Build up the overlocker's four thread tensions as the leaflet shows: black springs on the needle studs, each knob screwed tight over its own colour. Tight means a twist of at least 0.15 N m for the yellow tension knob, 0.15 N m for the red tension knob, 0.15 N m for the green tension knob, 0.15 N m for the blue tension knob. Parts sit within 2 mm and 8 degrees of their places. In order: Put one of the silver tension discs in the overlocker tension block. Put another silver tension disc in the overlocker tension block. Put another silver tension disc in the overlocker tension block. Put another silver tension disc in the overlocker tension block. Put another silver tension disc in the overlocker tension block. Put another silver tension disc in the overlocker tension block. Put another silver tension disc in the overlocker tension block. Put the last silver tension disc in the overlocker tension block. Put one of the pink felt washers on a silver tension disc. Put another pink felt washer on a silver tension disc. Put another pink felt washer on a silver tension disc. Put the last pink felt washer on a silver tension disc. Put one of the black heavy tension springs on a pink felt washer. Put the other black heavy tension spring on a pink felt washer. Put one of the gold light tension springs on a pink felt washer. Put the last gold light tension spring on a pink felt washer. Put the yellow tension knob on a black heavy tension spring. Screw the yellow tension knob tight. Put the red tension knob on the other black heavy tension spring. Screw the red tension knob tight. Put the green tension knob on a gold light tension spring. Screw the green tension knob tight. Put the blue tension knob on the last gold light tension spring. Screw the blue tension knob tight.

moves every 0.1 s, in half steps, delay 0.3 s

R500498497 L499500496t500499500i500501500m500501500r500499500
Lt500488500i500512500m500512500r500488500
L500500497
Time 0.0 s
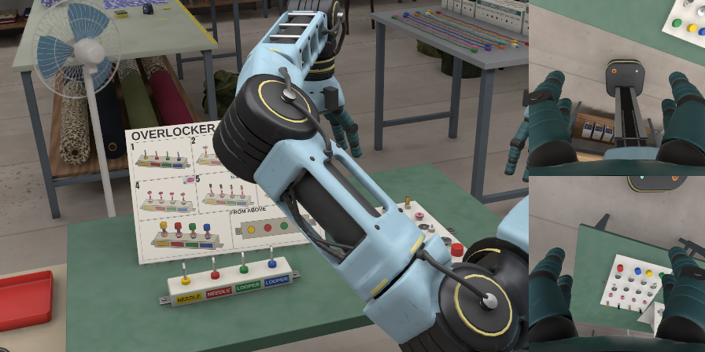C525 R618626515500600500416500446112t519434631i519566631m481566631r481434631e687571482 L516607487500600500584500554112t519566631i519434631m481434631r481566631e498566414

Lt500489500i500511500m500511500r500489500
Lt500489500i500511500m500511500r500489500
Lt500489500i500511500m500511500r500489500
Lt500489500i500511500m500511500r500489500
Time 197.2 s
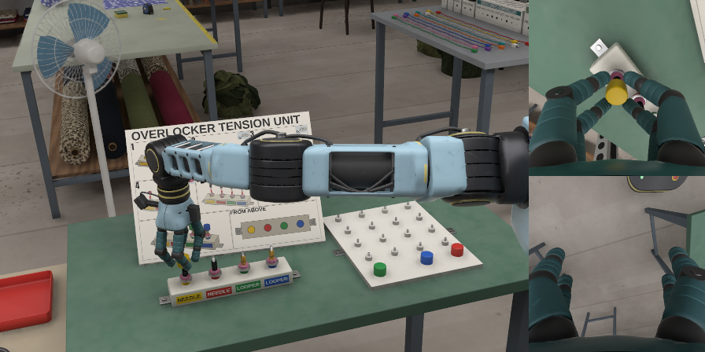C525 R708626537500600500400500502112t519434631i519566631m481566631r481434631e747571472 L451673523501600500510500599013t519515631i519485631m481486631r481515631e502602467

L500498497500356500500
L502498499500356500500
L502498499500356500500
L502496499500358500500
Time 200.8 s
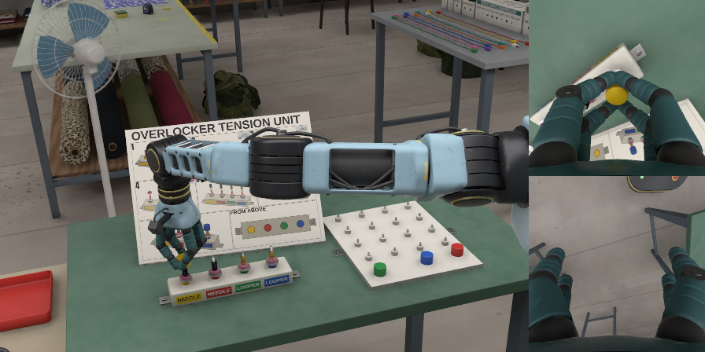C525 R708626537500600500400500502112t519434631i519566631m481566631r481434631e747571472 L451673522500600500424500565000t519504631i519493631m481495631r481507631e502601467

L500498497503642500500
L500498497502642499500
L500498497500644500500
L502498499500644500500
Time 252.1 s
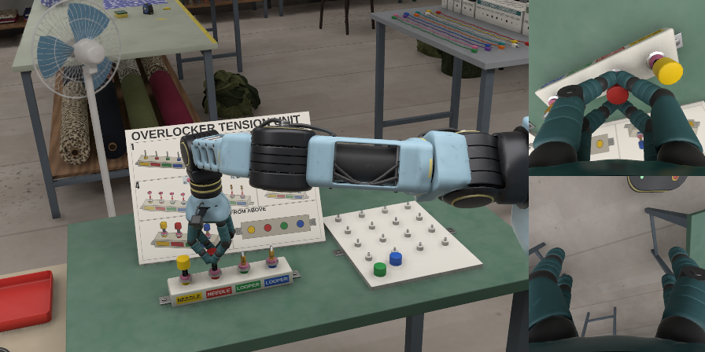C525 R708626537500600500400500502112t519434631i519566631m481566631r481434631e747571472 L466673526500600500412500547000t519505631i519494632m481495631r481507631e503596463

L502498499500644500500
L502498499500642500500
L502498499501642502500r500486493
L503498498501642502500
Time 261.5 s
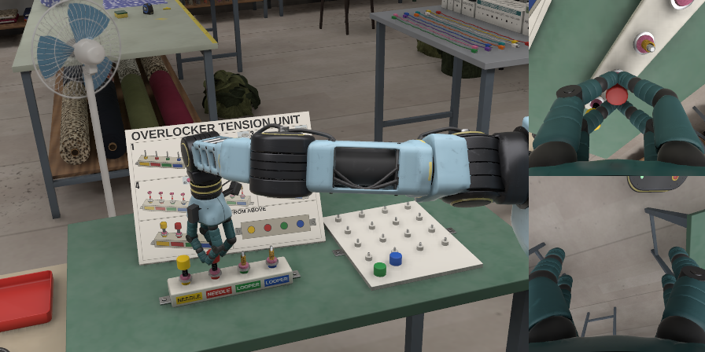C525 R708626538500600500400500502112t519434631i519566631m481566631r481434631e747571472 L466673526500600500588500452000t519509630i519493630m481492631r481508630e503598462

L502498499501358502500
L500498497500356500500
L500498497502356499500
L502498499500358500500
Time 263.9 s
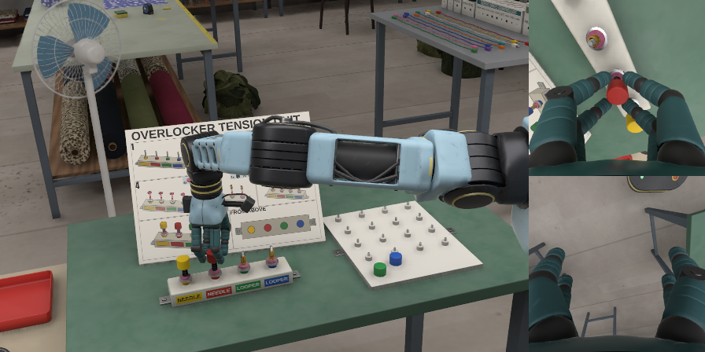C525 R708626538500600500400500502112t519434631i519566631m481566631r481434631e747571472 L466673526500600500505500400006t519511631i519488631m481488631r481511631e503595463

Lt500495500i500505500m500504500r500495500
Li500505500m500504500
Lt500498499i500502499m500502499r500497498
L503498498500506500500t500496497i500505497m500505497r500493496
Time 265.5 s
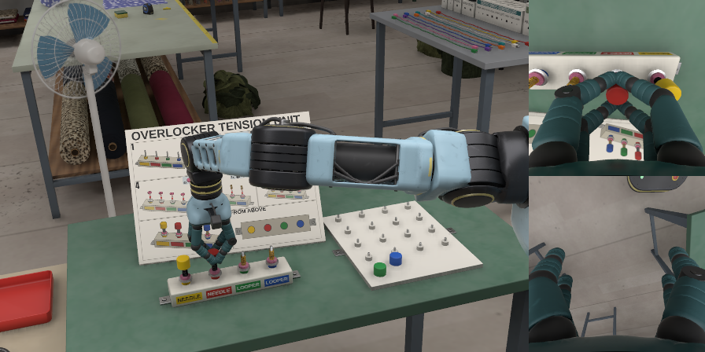C525 R708626538500600500400500502112t519434631i519566631m481566631r481434631e747571472 L466673526500600500400500507000t519504631i519493631m481494630r481506631e503596463

L503498498500642500500
L503498498500642500500
L503498498501642502500
L503498498501642502500
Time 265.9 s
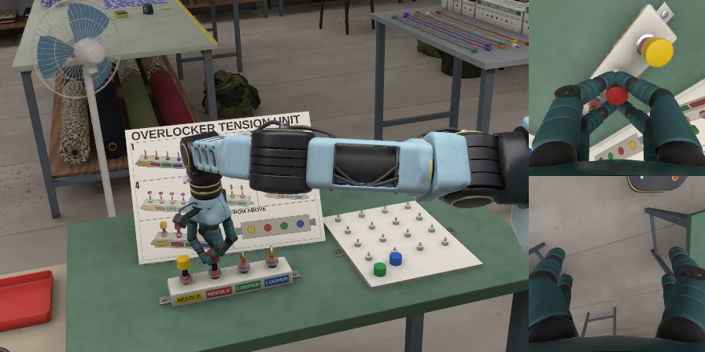C525 R708626538500600500400500502112t519434631i519566631m481566631r481434631e747571472 L466673526500600500441500581000t519504631i519493631m481494630r481506631e503597463

L503498498501644502500
L502498499500644500500
L502498499500644500500e499510498
L502498499500642500500
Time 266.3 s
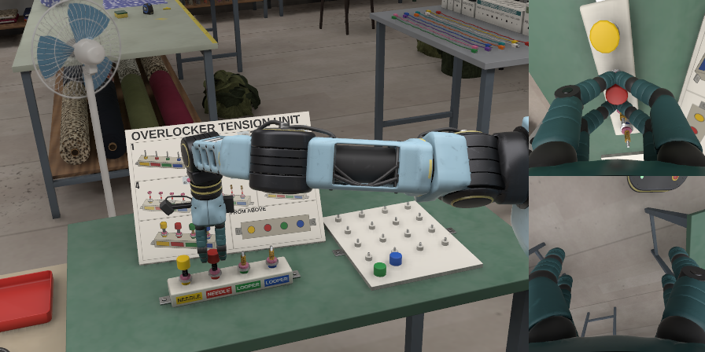C525 R708626537500600500400500502112t519434631i519566631m481566631r481434631e747571472 L466673526500600500513500599000t519504630i519493631m481494630r481506631e503597463

L502498499500642500500
L503498498500642500500
L502498499500642500500
L502498499500642500500
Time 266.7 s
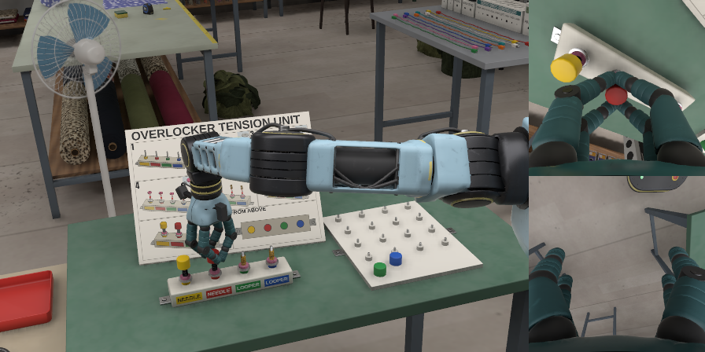C525 R708626537500600500400500502112t519434631i519566631m481566631r481434631e747571472 L466673526500600500590500544000t519504630i519493631m481494630r481506631e503598462

L502498499500642500500
L502498499500638500500
L502498499502614499500
L502498499502584499500
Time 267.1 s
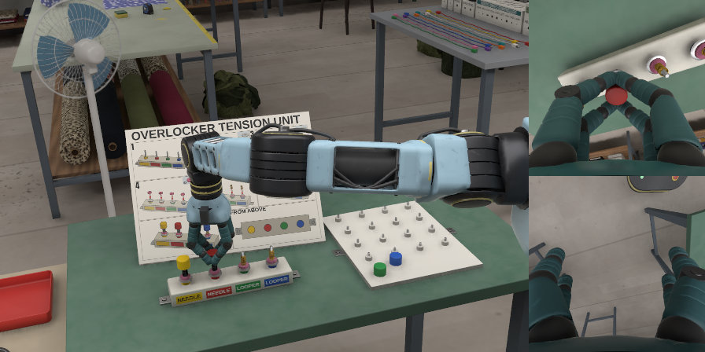C525 R708626537500600500400500502112t519434631i519566631m481566631r481434631e747571472 L466673526500600500595500469000t519504630i519493631m481494630r481506631e503598462

L502498499500546500500
L502498499500520500500
Lt500493497i500512495m500509496r500488495
Lt500494497i500510495m500508496r500489495
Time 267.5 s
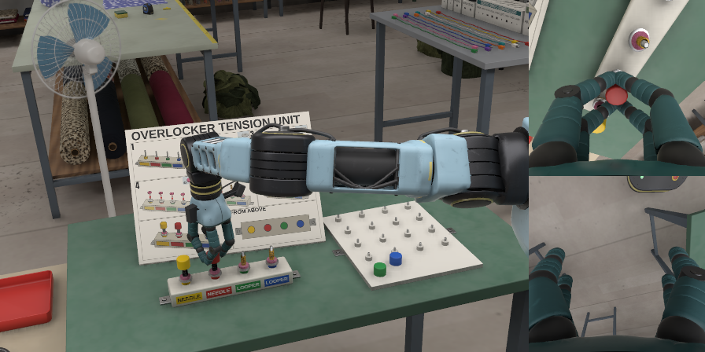C525 R708626537500600500400500502112t519434631i519566631m481566631r481434631e747571472 L466673526500600500563500422000t519504631i519493631m481494630r481506631e503598462

Lt500493497i500512495m500509496r500488495
L503498498500494500500m500510496r500487494
L503498498500458500500t500497498i500508496m500506497r500492496e499504498
L502498499500416500500t500504500i500499499m500498500r500502499
L502498499500382500500t500509500i500493500m500492500r500508500
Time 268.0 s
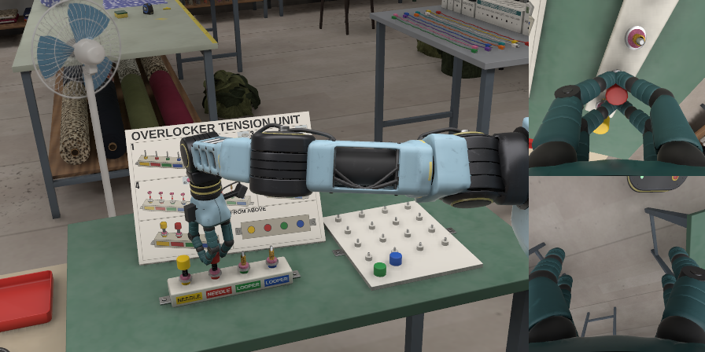C525 R708626537500600500400500502112t519434631i519566631m481566631r481434631e747571472 L466673526500600500562500422000t519504631i519493631m481494630r481506631e503598462

L503498498500366500500t500509500r500509500
L503498498500360500500
L503498498500358500500r500505500
L500498497500356500500r500502500e500502497
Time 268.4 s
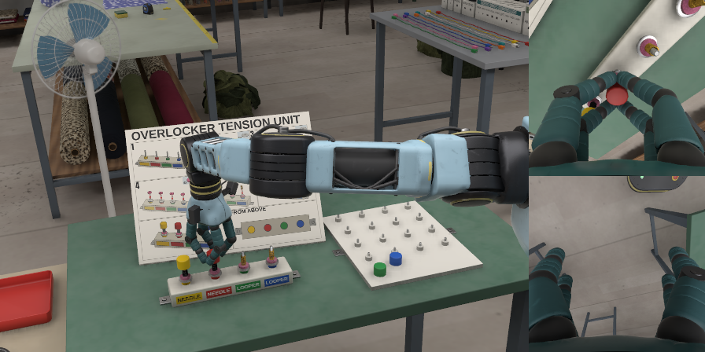C525 R708626538500600500400500502112t519434631i519566631m481566631r481434631e747571472 L466674527500600500596500472007t519512631i519489631m481489631r481511631e502598462

L500498497500356500500i500499500
L500498497500356500500
L502498499498358501500
L502498499498358501500
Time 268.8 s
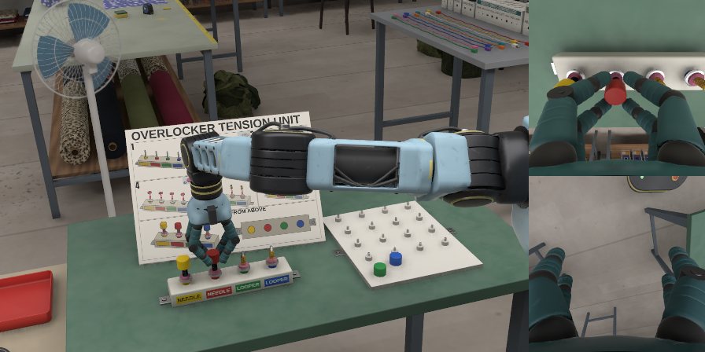C525 R708626538500600500400500502112t519434631i519566631m481566631r481434631e747571472 L466673526501600500588499547012t519515631i519486631m481486631r481515631e503598462

L502498499500358500500
L502498499500356500500
L502498499500356500500e500502500
L502498496500358500500
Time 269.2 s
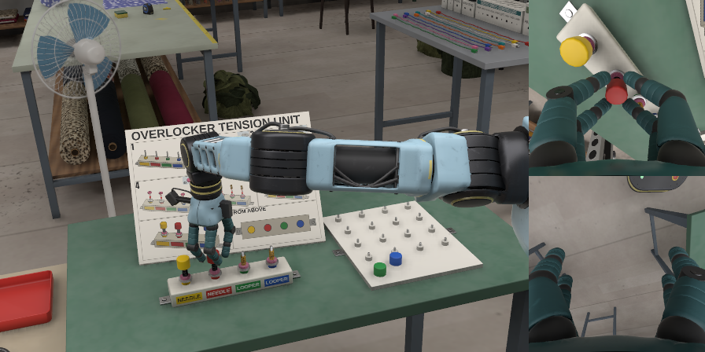C525 R708626538500600500400500502112t519434631i519566631m481566631r481434631e747571472 L466673526500600500521500598013t519515631i519485631m481486631r481515631e503597463

L502500496500358500500
L502498499500358500500
L502498499500358500500
L502498499500358500500
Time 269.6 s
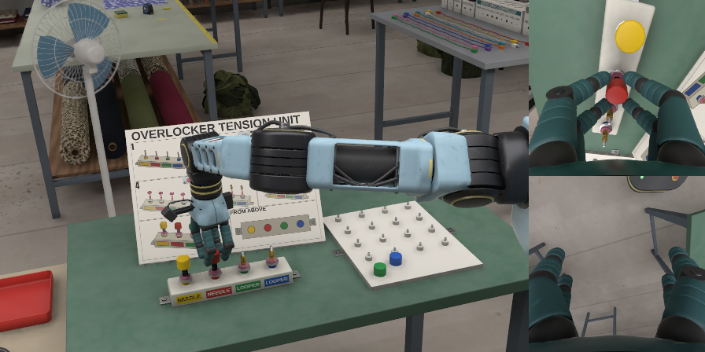C525 R708626538500600500400500502112t519434631i519566631m481566631r481434631e747571472 L466673526500600500438500579013t519515631i519485631m481486631r481515631e503597462

L502498499500356500500e500502500
L500498497500356500500
L500498497500356500500
L500498497500358500500
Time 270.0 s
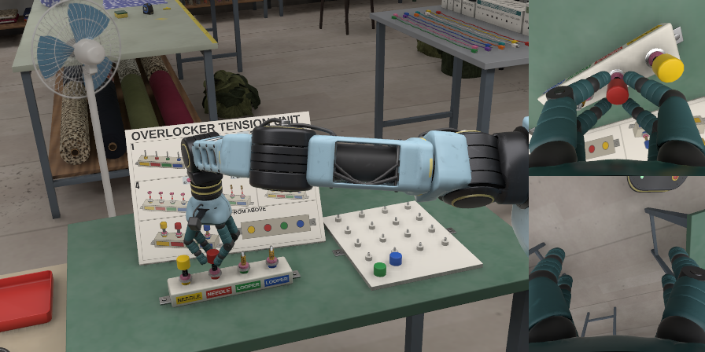C525 R708626538500600500400500502112t519434631i519566631m481566631r481434631e747571472 L466673527500600500400500492013t519515631i519485631m481486631r481515631e503596463

L502498499502358499500
L502498499502358499500
L502498499502362499500t500496500i500505500m500504500r500495500
L502498496500386500500
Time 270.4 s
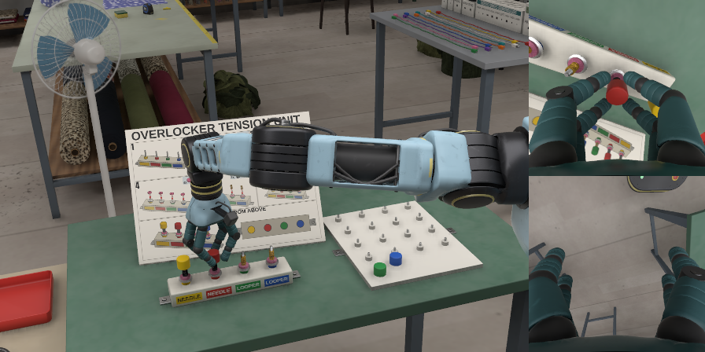C525 R708626538500600500400500502112t519434631i519566631m481566631r481434631e747571472 L466674526500600500443500418013t519515631i519485631m481486631r481515631e503595463

L503498498500418500500t500496500i500505500e499504498
L502498499500454500500t500496500i500505500m500504500r500495500
L502498499t500496500i500505500m500504500r500495500
Lt500496500i500505500m500504500r500495500
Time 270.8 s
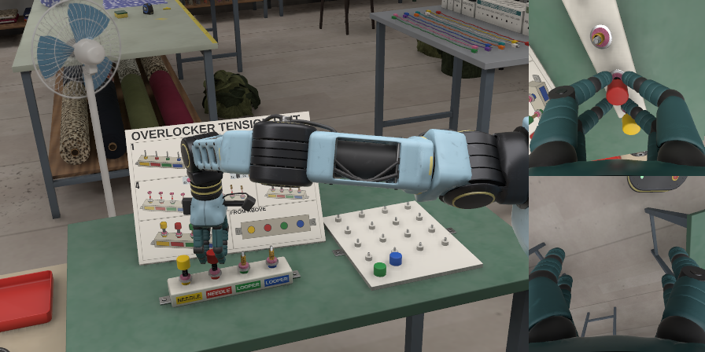C525 R708626538500600500400500502112t519434631i519566631m481566631r481434631e747571472 L466673526500600500506500400006t519512631i519489631m481489631r481511631e503595463

Lt500496500m500504500r500495500
Lt500499500i500503499m500502500r500497499
L502498499500506500500t500495498i500509496m500508497r500492496
L502498499500542500500t500496498i500507497m500506497r500494497
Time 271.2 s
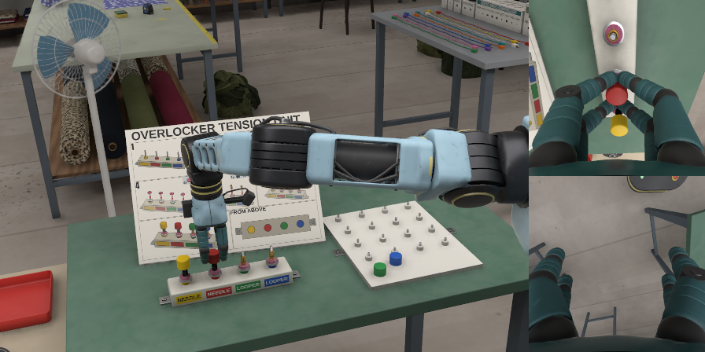C525 R708626538500600500400500502112t519434631i519566631m481566631r481434631e747571472 L466673526500600500520500402000t519507631i519493632m481492631r481507632e503595463

L502498499500584500500m500506498
L503498498500618500500m500505498
L503498498500634500500
L503498498500642500500t500494497i500511495m500509496r500490495
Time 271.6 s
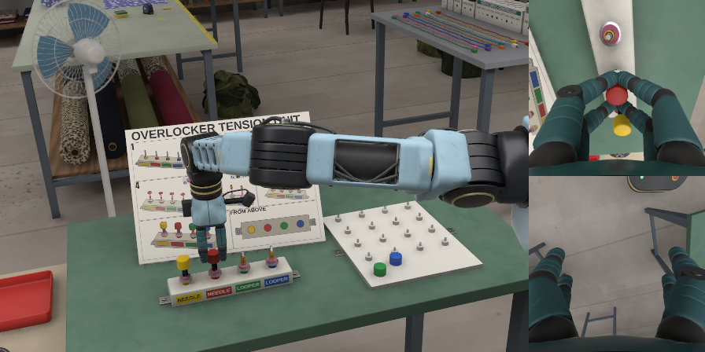C525 R708626538500600500400500502112t519434631i519566631m481566631r481434631e747571472 L466673526500600500498500400000t519507631i519494631m481494631r481506631e503595463

L502500499500644500500t500491496i500515493m500513494r500486493
L502500499500644500500
L503498498501642502500i500514493e499506496
L503498498501642502500
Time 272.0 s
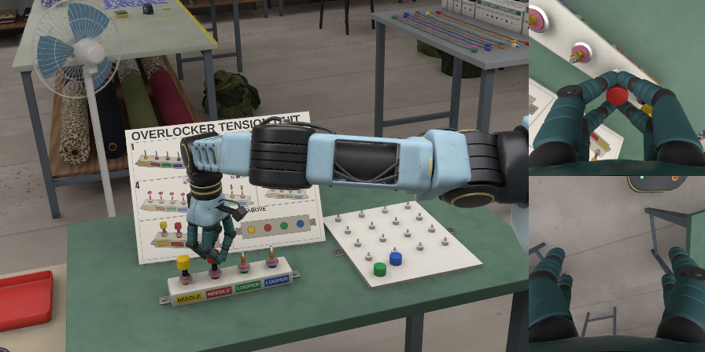C525 R708626538500600500400500502112t519434631i519566631m481566631r481434631e747571472 L466674526500600500424500435000t519506631i519495631m481494631r481506631e503595463

L502498499501644502500
L502498499500644500500
L502498499500644500500
L502498499500642500500
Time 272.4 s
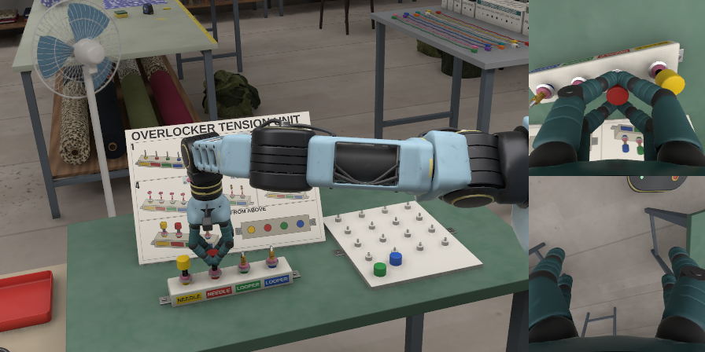C525 R708626537500600500400500502112t519434631i519566631m481566631r481434631e747571472 L466674526500600500401500517000t519506631i519495631m481495631r481506631e503596463

L502498499501642502500
L502498499501644502500
L502498499501644502500e499508496
L503498498500644500500
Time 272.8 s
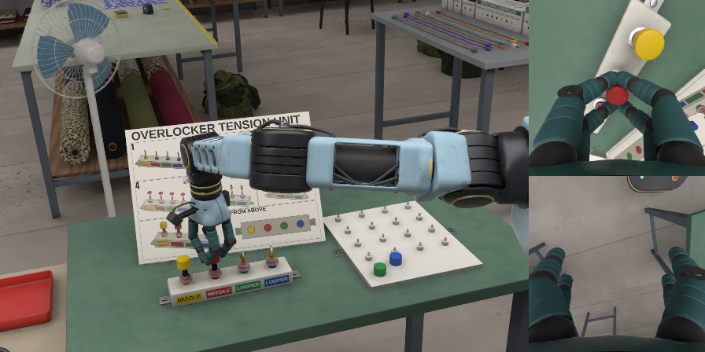C525 R708626538500600500400500502112t519434631i519566631m481566631r481434631e747571472 L466674526500600500459500591000t519506630i519495631m481495631r481506631e503597463

L503500498500642500500
L502500499500642500500
L502498499500642500500
L503498498501644502500
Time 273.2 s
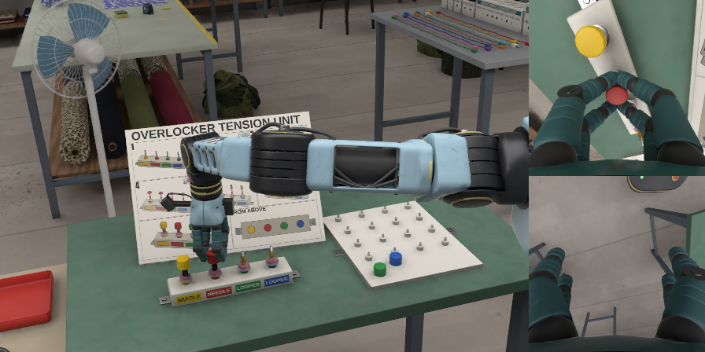C525 R708626538500600500400500502112t519434631i519566631m481566631r481434631e747571472 L466674526500600500535500594000t519506630i519495631m481495631r481506631e503598462

L503498498501644502500
L503498498500644500500
L502498499500644500500
L502498499500642500500e499508498
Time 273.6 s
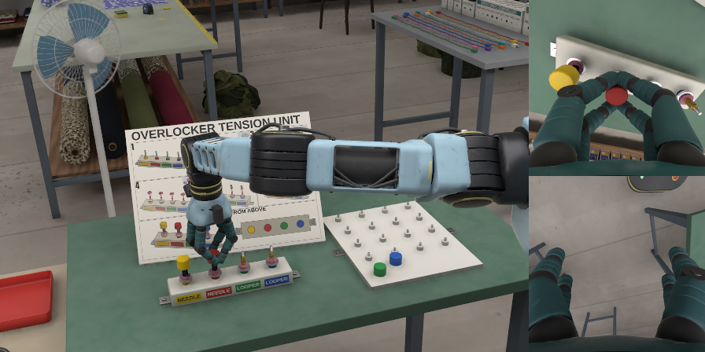C525 R708626538500600500400500502112t519434631i519566631m481566631r481434631e747571472 L466674526500600500597500523000t519506630i519495631m481495631r481506631e503597462

L503498498500638500500
L503498498500614500500
L503500498500584500500
L502498499500546500500
